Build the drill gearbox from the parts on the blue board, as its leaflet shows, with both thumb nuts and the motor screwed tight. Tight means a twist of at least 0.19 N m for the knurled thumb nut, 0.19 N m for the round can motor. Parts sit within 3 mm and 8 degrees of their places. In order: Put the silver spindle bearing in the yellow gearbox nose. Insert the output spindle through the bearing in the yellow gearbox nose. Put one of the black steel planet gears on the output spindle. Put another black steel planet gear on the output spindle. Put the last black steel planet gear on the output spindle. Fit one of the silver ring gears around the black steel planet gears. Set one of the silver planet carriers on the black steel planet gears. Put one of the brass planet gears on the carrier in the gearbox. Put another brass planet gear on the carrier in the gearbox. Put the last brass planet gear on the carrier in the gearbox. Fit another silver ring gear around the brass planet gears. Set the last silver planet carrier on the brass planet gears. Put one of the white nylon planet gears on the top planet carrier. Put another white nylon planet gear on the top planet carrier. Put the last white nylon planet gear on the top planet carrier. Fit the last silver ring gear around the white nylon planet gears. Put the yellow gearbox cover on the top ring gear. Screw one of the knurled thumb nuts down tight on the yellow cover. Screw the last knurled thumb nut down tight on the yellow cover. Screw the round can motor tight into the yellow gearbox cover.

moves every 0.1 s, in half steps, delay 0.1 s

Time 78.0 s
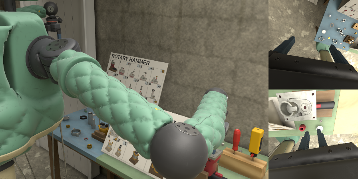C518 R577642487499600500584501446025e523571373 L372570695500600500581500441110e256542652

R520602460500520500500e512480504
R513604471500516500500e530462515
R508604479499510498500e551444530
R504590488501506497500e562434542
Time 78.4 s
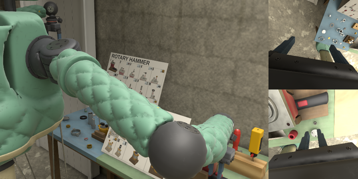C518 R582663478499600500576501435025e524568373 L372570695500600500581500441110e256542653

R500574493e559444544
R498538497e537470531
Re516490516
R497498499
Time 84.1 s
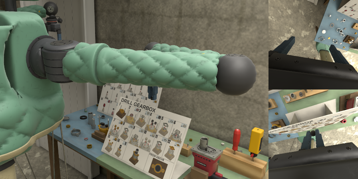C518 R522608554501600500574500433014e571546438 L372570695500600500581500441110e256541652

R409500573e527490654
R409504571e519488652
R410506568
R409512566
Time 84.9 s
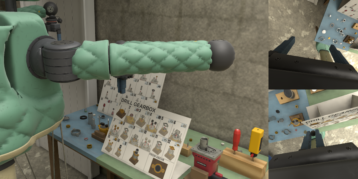C518 R484613584501600500574499433014e576545498 L372570695500600500581500441110e256542652

R419562548e467538625 Le510498508
R430572542e467552604
R437584535e466560591
R449594528e465566574
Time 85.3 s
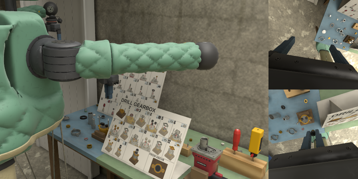C518 R467626595501600499574499433014e570552524 L372570695500600500581500441110e256541652

R463604520e470570555
R475606513e475572536
R484602505e478566525
R493586500
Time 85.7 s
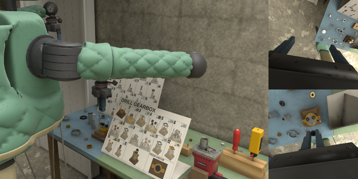C518 R459647600500600500574500433014e564566536 L372570695500600500581500441110e256541652

R497558499
R501528497
hold
hold
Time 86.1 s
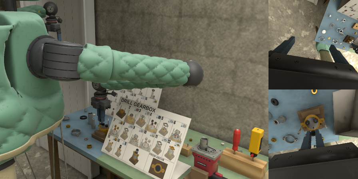C518 R457660600500600500574500433014e562574537 L372570695500600500581500441110e256541652

R499496498
hold
hold
R502498496
hold
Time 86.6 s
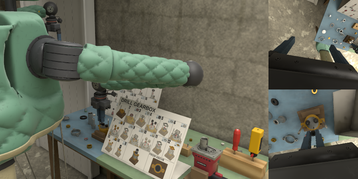C518 R457660601500600500574500433014e562574537 L372570695500600500581500441110e256541652

hold
hold
R501516497
R501534497
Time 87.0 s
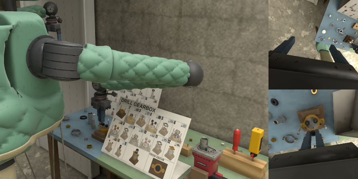C518 R458660600500600500574500433014e562574537 L372570695500600500581500441110e256541652

R501532497
R499520498
R499516498
R501516497e495504508
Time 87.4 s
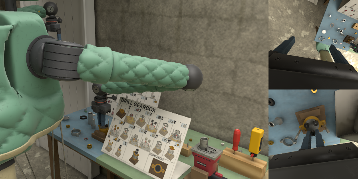C518 R458666600500600500574500433014e561578537 L372570695500600500581500441110e256541652

R501510497e495502508
hold
hold
hold
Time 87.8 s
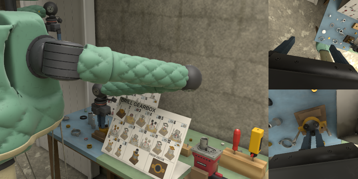C518 R458669600500600500574500433014e561579537 L372570695500600500581500441110e256541652

R501496497500500500510
hold
hold
hold
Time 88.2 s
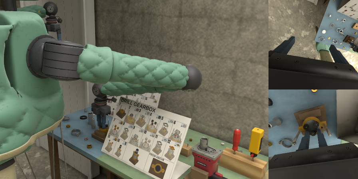C518 R458669600500600500574500433024e561578537 L372570695500600500581500441110e256541652

R499490498500498500500
R499472498500494500500
R496458500500486500500
R488452503500474500500
R475458506500466500500
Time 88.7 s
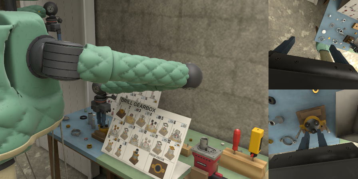C518 R457664601500600500577500437024e561576538 L372570695500600500581500441110e256541652

R462466511500462500500e480472549
R454480513500462500500
R448488515500462500500
R448498515500462500500
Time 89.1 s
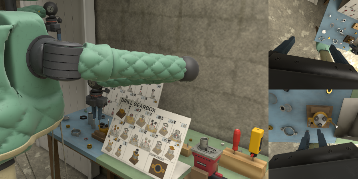C518 R450657603500600500591500459024e558570546 L372570695500600500581500441110e256541652

R450502514500462500500
R448504515500464500500e463502555
R444504515501464502500e456500559
R433506521501472502500e446508565
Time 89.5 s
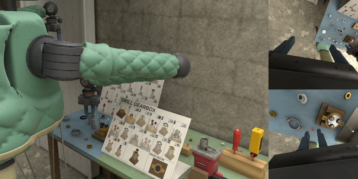C518 R439658607500600500599500485024e550570558 L372570695500600500581500441110e256541652

R416508527e432522573
R412514527e427532572
R431524521500500500500e440530555
R460524510e460528531
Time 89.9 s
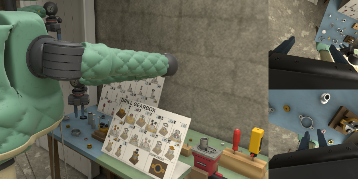C518 R423661612500600500600500497024e538573572 L372570695500600500581500441110e256541652

R483510503e480516514
hold
R501496497
hold
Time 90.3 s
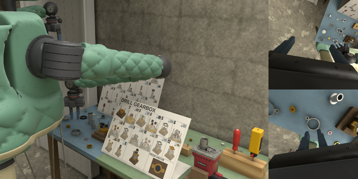C518 R418664614500600500600500497024e533576575 L372570695500600500581500441110e256541652

R499510498500500500540
R499532498500500500540
R500550496500500500540
R501556495500500500528
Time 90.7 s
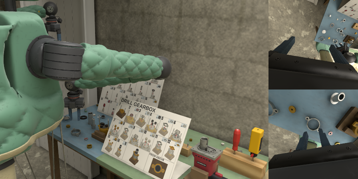C518 R418667614500600500600500497045e533578575 L372570695500600500581500441110e256541652

R502558496e487536498
R501558497e487530501
R499552498
R499546498
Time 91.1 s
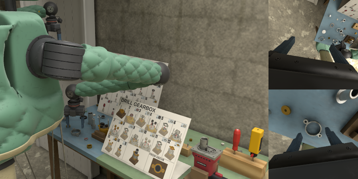C518 R418679614500600499600500497073e531585575 L372570695500600500581500441110e256541652

R501530497
hold
hold
hold
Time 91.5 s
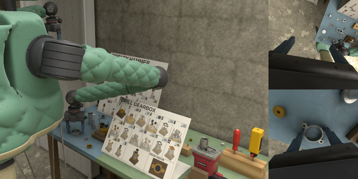C518 R418686614500600499600500497073e530589574 L372570695500600500581500441110e256541652

hold
R501498497502500499460
R501498497502500499460
R499498498500500500460
R499498498500500500460
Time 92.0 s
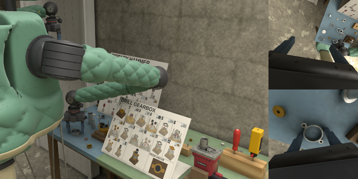C518 R418686614500600500600500497059e530589574 L372570695500600500581500441110e256541652

R501494497500500500490
R501472497500498500490
R503446498500494500490
R510418497500490500500e517444506
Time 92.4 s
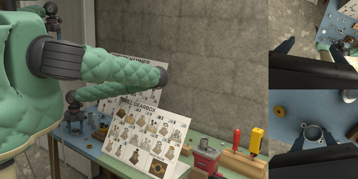C518 R418685614500600500600500498057e530588574 L372570695500600500581500441110e256541652

R519402493501486502500e526428501
R533394489500482500500
R549402485500482500500
R569414482500484500500
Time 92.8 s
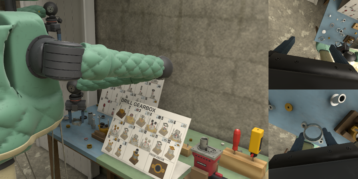C518 R422666613500600500600500507057e536575573 L372570695500600500581500441110e256541652

R582430477498484501500
R592446475500482500500e565444430
R597458475500482500500e561448426
R603464473499482498500
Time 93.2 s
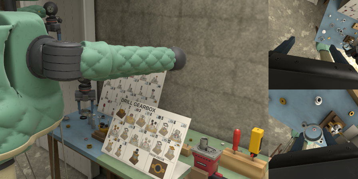C518 R437652609499600500598501519057e549562561 L372570695500600500581500441110e256541652

R597470472499484498500
R579488480500486500500
R555508483500490500500
R527514491
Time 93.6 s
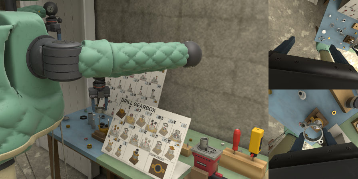C518 R457646605499600500595500531057e561554543 L372570695500600500581500441110e256541652

hold
hold
hold
R500512496
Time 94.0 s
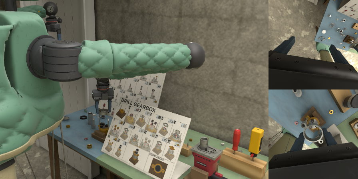C518 R460649604500600500595500533057e563555541 L372570695500600500581500441110e256541652

R501526495e493516509
R502528496
R502518499
R499520498
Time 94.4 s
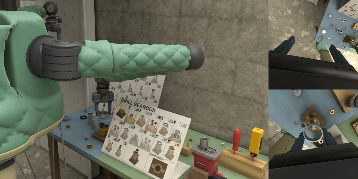C518 R461653603500600500595500533057e562557541 L372570695500600500581500441110e256541652

R499528498
R501540497
R501546497
R501542497e492526510
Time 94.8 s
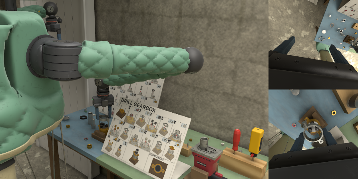C518 R460659604500600500595500533057e561561542 L372570695500600500581500441110e256541652

R499532498
R499526498
R501522497
R501516497
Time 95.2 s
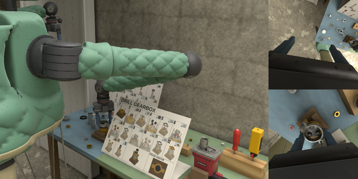C518 R460667604500600500595500533057e560565542 L372570695500600500581500441110e256541652

hold
hold
hold
R501498497500498500510
R501498497500498500508
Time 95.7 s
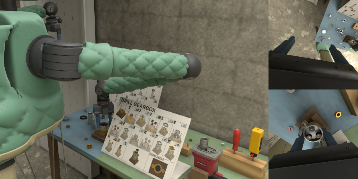C518 R460670604500600500595500533057e560567542 L372570695500600500581500441110e256541652

R499498498500500500500
R499496498
hold
hold
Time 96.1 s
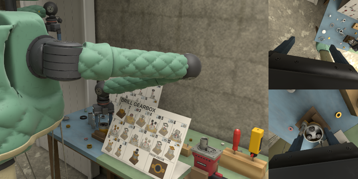C518 R460669604500600500594500533065e560567543 L372570695500600500581500441110e256541652

R501488497
R501468497
R485454509
R460452531500498500500e474480550
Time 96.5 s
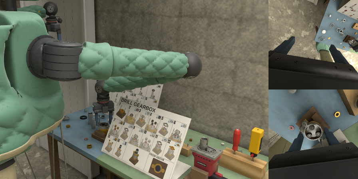C518 R460666604500600500594500533065e561566542 L372570695500600500581500441110e256541652

R437466550e454490579
R425488561500498500500e439504593
R418504566500498500500
R420508565
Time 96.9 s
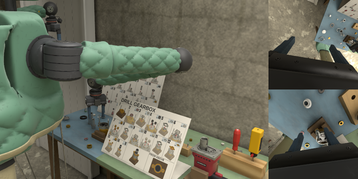C518 R447661615500600500594500534065e553563556 L372571695500600500581500441110e256541652

R418508566501498502500
R419508567503498501500e422526580
R418508566502496499500e419518579
R420508565e418520573
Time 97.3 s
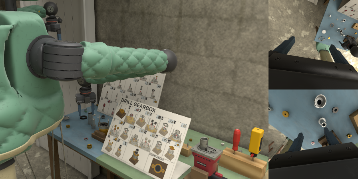C518 R430663629500600500593500536065e539568572 L372570695500600500581500441110e256541652

R418508566e416522569
R419506567501498502500
R417506568
R419506567503498501500
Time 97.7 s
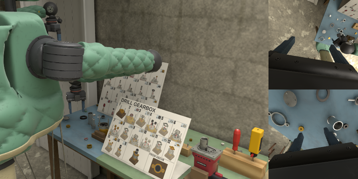C518 R413666643500600499593500537065e522571586 L372571695500600500581500441110e256541652

R421512563502498499500e405524552
R421516563e403524549
R434526554503498501500e415528537
R453540535e435538523
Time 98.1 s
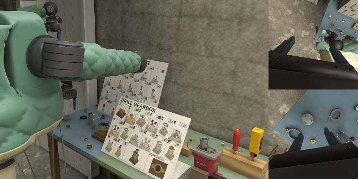C518 R397669657500600499592500538065e504575597 L372570695500600500581500441110e256541652

R479538515501498502500e460532510
R495520503e479524503
hold
hold
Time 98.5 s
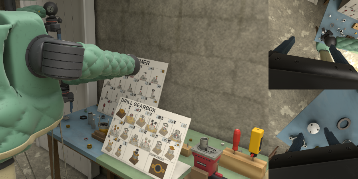C518 R392675661500600499592501539065e496580599 L372570695500600500581500441110e256541653

hold
hold
R501520497502500499495
R501542497
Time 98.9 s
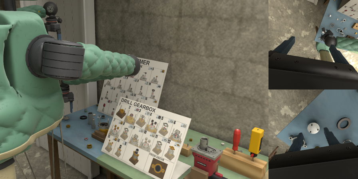C518 R392675661500600500592500539065e496580599 L372570695500600500581500441110e256541652

R500546496
R501530497
R501516497
hold
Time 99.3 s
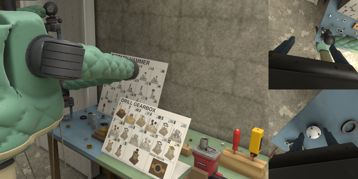C518 R392684661500600500592500539060e494585598 L372570695500600500581500441110e256541652

hold
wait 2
R501498497500500500460
R501498497500500500460
R501496497500500500460
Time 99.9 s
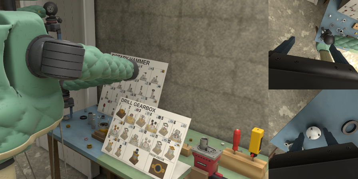C518 R392685661500600500592500539060e494586598 L372570695500600500581500441110e256541652

R501496497500500500460
R501496497500500500490
R501496497500500500490
R501492497500500500490
R506470494e500486504
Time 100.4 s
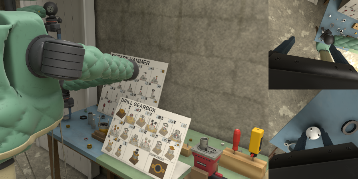C518 R392685661500600500592500539044e494586598 L372570695500600500581500441110e256541652

R514446489e515470502
R532426476e538460493
R549420461e559460481
R563422453500502500500e569456475
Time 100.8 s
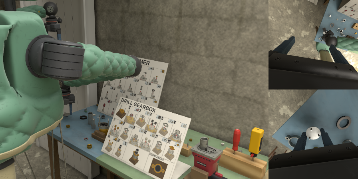C518 R396676659500600500592500539044e499580598 L372570695500600500581500441110e256541652

R570428446500504500500e574460467
R571434443498506501500e573462463
R573436442498508501500
R575442439500508500500
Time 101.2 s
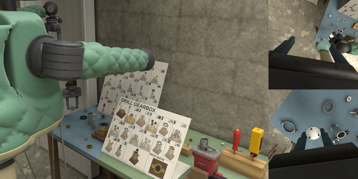C518 R409661649500600501593500537044e516570591 L372570695500600500581500441110e256541652

R577448438499506498500
R579456434497506499500e573472442
R578462432498508501500e569470440
R577470430500508500500
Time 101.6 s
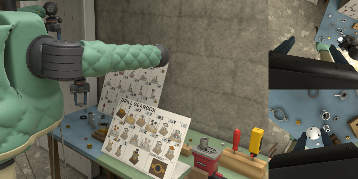C518 R425651636500600500595500533044e533562579 L372570695500600500581500441110e256541652

R578476428499506498500
R577484423499506498500
R579492422500508500500e564494417
R577500423498508501500e562492416
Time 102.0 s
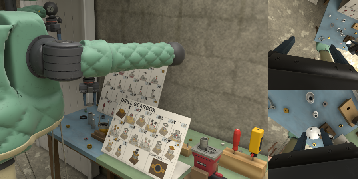C518 R441646622500600501596500528044e548558563 L372570695500600500581500441110e256541652

R575508427498506501500
R567532437499506498500
R556550450499506498500
R532566472500504500500
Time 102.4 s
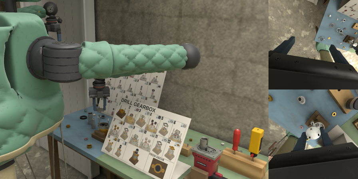C518 R456648607500600500597500523044e560557545 L372570695500600500581500441110e256542652

R513562487
R501538497e494522506
R499512498
hold
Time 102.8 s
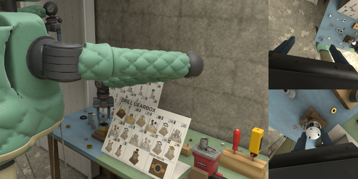C518 R460661604500600500598500521044e562565541 L372570695500600500581500441110e256542652

hold
hold
hold
R501508497
